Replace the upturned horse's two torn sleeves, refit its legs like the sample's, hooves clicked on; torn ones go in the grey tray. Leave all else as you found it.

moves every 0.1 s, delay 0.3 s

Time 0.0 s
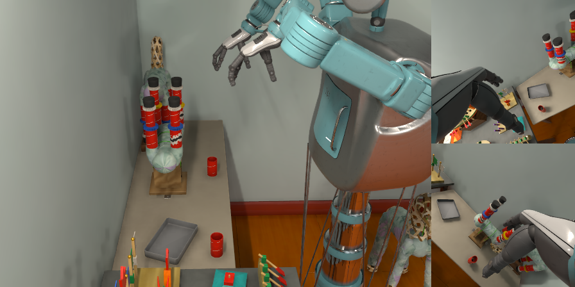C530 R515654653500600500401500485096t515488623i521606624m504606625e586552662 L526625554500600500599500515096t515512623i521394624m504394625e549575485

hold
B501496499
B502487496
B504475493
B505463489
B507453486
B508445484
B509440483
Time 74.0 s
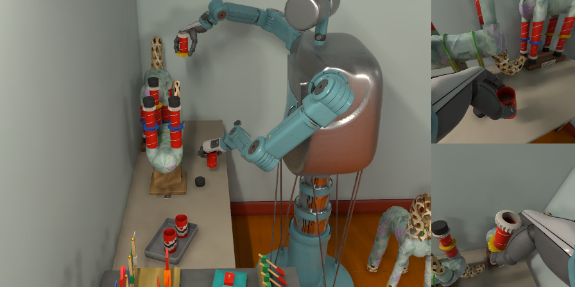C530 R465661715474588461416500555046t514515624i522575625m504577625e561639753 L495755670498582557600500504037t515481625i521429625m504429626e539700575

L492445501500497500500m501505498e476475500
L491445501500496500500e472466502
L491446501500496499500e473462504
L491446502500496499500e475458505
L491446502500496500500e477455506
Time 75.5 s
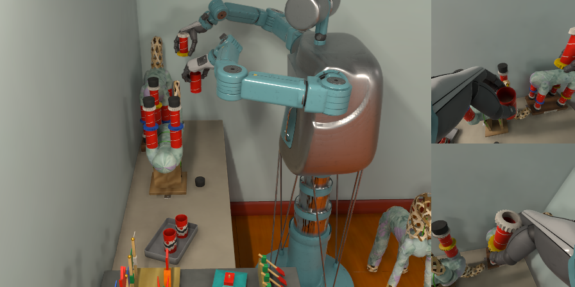C530 R465661715474588461416500555046t515515624i522575625m504577625e561639753 L478669671486582556597500524037t515481625i521429625m504429625e512638577

L471496504
L473505503
L480506502
L488504500
Rt502511499i499494499 L494503500
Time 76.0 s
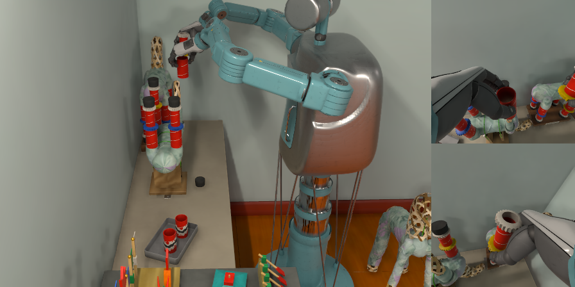C530 R465661715474588461416500555046t515515624i522575625m504577625e561639753 L466657673486582555597499525037t515481625i521429625m504429625e515625581

L497502500
hold
hold
hold
L499506499
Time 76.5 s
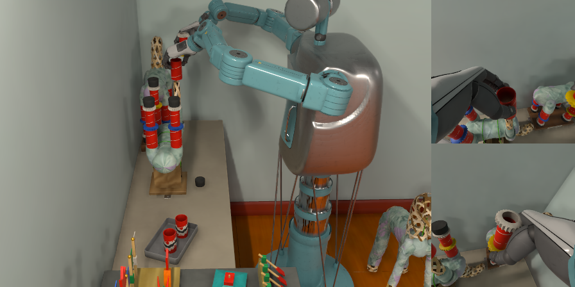C530 R465661715474588461416500555046t516514624i522575625m504576625e561639753 L461659673486582555597500525037t515481625i521429625m504429625e515628583

L499514499499500501500
L499523499498500501500
L500528500498500500500
L500530501
L500530501499500500500e499513502
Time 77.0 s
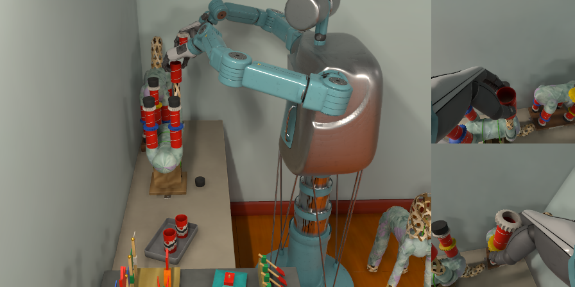C530 R465661715474588461416500555046t516514624i522575625m504576625e561639753 L460662673485582555597501525037t515481625i521429625m504429625e514629583

L500531500e499515500
L501530500e499523500
L500529499
L500526499
L500522500
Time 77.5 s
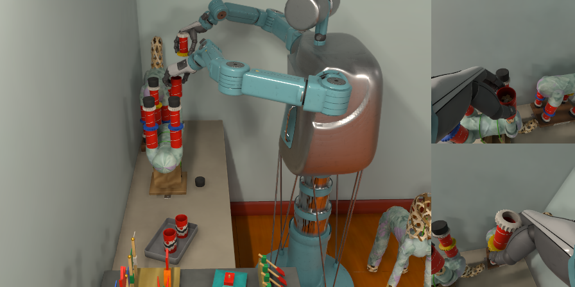C530 R465661715474588461416500555046t516514624i522575625m504576625e561639753 L460679673485583553597501525037t515481625i521429625m504429625e514637583

L500519500
L500520500e502521500
Rt499511499 L500523500e502522501
L500527500e503521502
L499528500e505524502
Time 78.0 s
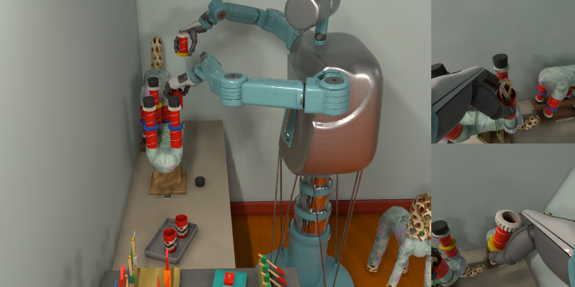C530 R465661715474588461416500555046t516514624i522575625m504576625e561639753 L460691673485583553597501525037t515481625i521429625m504429625e514646584

L500526500
L500521500
L500513500
L500507500t501491499i500505499m500504499
L500503500t500497500i500502500m500501500
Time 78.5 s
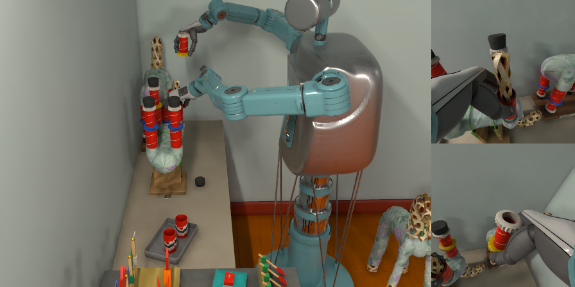C530 R465661715474588461416500555046t515514624i522575625m504576625e561639753 L460704673485583553597501525037t515481625i521429625m504429625e516658584

L500502500t500501500i500499500m500499500
Lt500501500
Lt500501500i500498500m500498500
Lt500502500i500497500m500497500
Lt500505500i500494500m500493500
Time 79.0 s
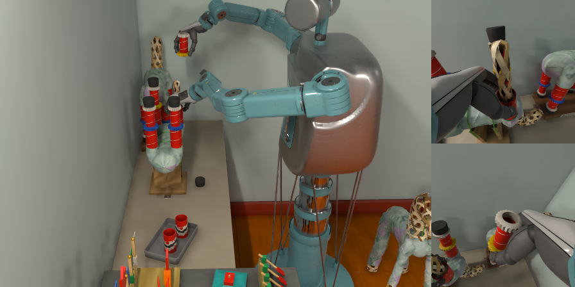C530 R465661715474588461416500555046t515514624i522575625m504576625e561639753 L460708673485583553597501525040t515483625i521428626m504428626e516661585

Lt500507500i500491500m500490500
Lt500505500
Rt502511499i499494500
L501500498t500499500i500499500m500500499
R500500496 L502500492m500501500
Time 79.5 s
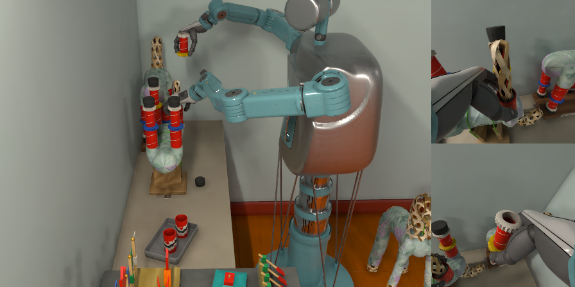C530 R465661715474588461416500555046t515514624i522575625m504576625e561639753 L460708673485583553597501525054t515489625i522420626m504419626e516661585

R499500490 L506502483
R498500481 L514511473501501500500e495514466
R497501473 L522521468501502500500e499524459
R496502466501500500500 L528531472501503499500
R495502462t499511499 L531539481500503499500
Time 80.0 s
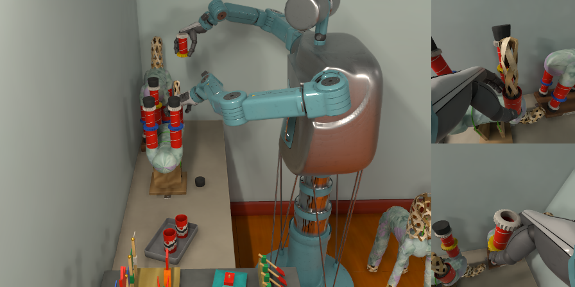C530 R465661712474588461416500555046t516514624i521576626m504576625e560639753 L462708668485583553597501525055t515488625i522418626m504418625e515661581

R495501461 L531545487500503500500
R495501461e473495486 L530548489500504500500e512526486
R496503460 L525550489501504500500e513524488
R496505460501500500500 L517551488501504499500e514524490
R496510464 L508553486501503499500e515524492
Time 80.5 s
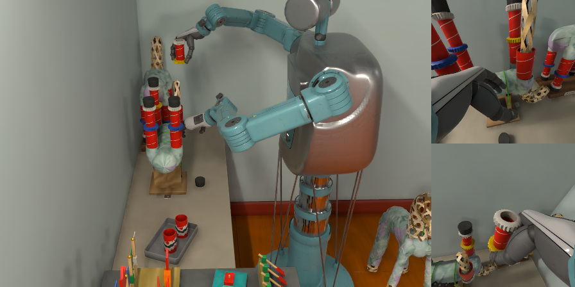C530 R463662694474589461416500555046t515514624i521575626m504576625e549639749 L478727657488583555598501520055t515488625i522418626m504418626e518675565

R496514469 L502554486500503500500e516522497
R497516479 L498553488500502500500e516521503
R499516489 L498549491e516519508
R500512496 L499537495
R500506499 L500524498
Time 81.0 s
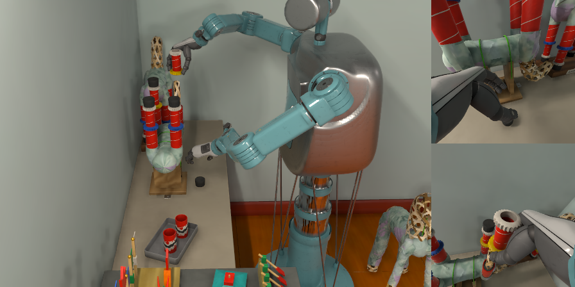C530 R461666675474589462416499555046t515514624i521575626m504576625e536638740 L484755650492582556599500514055t515488625i522418626m504418626e526688560

R500503500 L499513499500500500500
L499507500
hold
hold
hold
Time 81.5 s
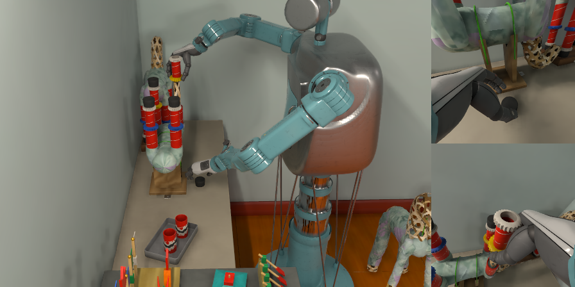C530 R461671673474589462416499555046t515514624i521575626m504576625e534640738 L483770648492582557599500513055t515488625i522418626m504418626e532695564

R500502500 L501505502
R500506500 L502510505500501500500
R500508501 L501513505
R500509501 L500512502t500498500i500503500m500503500
R500510500 L500510500t500496500i500505500m500505500
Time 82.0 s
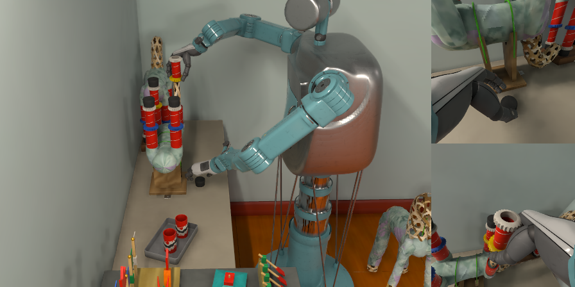C530 R461672673474589462416499555046t515514624i521575626m504576625e534640739 L483772649493582557599500513055t515488625i522418626m504418626e533696565

R501510500 L500506500i500505500m500505500e508506504
R501510500 L500503500t500496500i500505500m500505500
R501510500 Lt500496500i500506500m500505500
R500513499 Lt500496500i500506500m500505500
R500516499 Lt500495500i500506500m500505500
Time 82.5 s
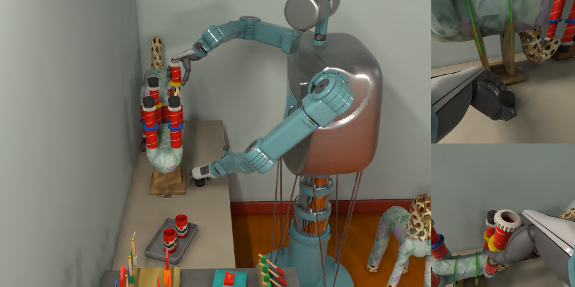C530 R461676674474589462416499555046t515515624i521575626m504576625e534643739 L484777650493582557599500513047t515485625i521423626m504423625e536698570

R500518500 Lt500495500i500506500m500505500
R501519500 L500499500t500500499i500501500m500506500
R501520500 L500492500t500495499i499503499m500501499
R500520500 L500482500t500490498i499505499m500501499
R500517500 L500467504t501485497i499507498m500502498
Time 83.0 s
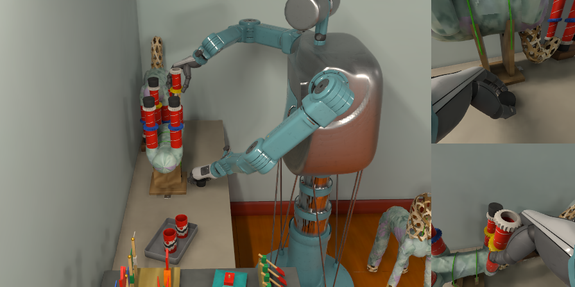C530 R461684673474589462416499555046t515515624i521576626m504577625e535646739 L484777650493582557599500513037t515482625i522430626m504430626e537699570

R500513500 L501455508t501487498m500503499
R501512500 L503447513i500508498
R500512500e500501500 L504446516e483482495
R500514500 L504448518500501500500e483481501
R500514500 L504452518e485482506
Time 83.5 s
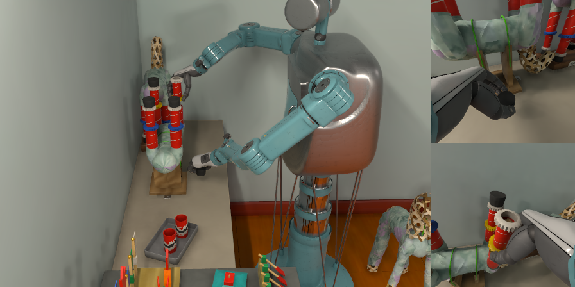C530 R461693673474589462416499555046t515515624i521576626m504577625e535650739 L484761652493582557599500513035t515480624i521430625m504430625e532695564

R500511500 L503463515e489486507
R501507500 L502474511e493490506
L502485507
L501492504
hold
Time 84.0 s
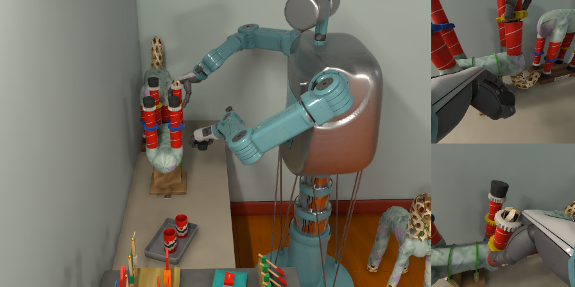C530 R461700673474589462416499555046t515515624i521576626m504577625e535652739 L486737660493582557599500512035t515480624i521430625m504430625e525687564

hold
hold
R500501500t501505499i500497499m500497499 L501493500
Rt500499500i500499500m500499500 L504484501
Ri500501500m500501500 L507471502e493489499
Rt500499500i500502500m500502500 L509459503e490484500
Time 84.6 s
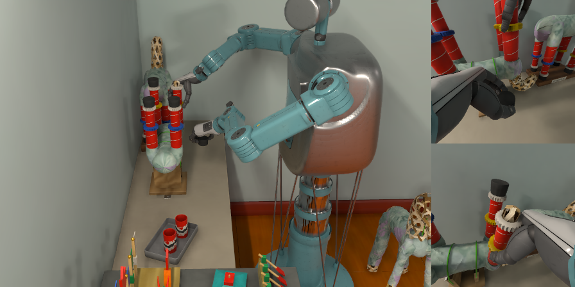C530 R461700673474589462416499555046t515515624i521576626m504577625e535652739 L486734662493582557599500512035t515480624i521430625m504430625e524685566

Rt500498500i500502500m500503500 L510451504e489480502
Rt500497500i500503500m500503500 L510448505e489479505
R502495503t500493500i500510500m500508500 L508446506e489477508
R504488507m500508500 L506446506e488473509
R507477514 L503446507e485459509
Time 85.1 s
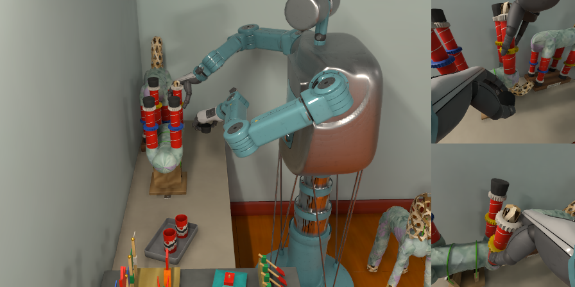C530 R461700673474589462416499555051t515512624i521578626m504579625e535652739 L490717663493582557599500512035t515480624i521430625m504430625e520679565

R509469521 L499447507e484445508
R509465529 L492447508e486436506
R507464534499499500500 L484450508e492437506
R504465538 L472458508e497445504
R502466539499500500500 L462466509e501462506
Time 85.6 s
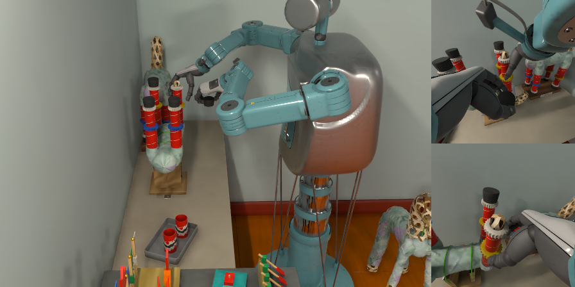C530 R463692679474589462416499555067t515506624i521588626m504588625e540648743 L492689666493582557599500512035t515480624i521430625m504430625e513660570

R501468540 L454475509e503480509
R500467540499500501500 L451482509e504486513
R500471538 L456491508e504490515
R500475534499500500500 L464499506e504496512
R500481525 L478507503
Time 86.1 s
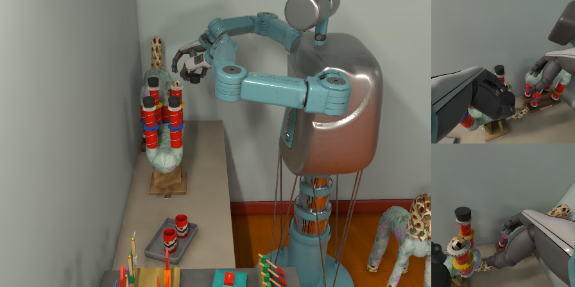C530 R465673698474588461416500555067t515506624i521588626m504588625e555641751 L476668671494582557599500512035t515480624i521430625m504430625e511636573

R500487516 L492513501
R500493509 L499516499
R499497505 L500515500
R499499502 L499511500
L500507500
